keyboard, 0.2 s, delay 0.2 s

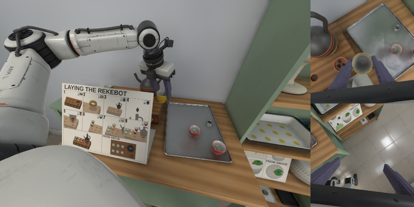R 436 181 -69, 21 97 15, 57 0 -82, 128. L 35 281 455, 21 93 28, 81 -1 -59, 57. Base. Head 40 37. Camera 497, 0 60 80, 100 0 0

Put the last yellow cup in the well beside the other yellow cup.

L> a36 r7 w29 e2 x10
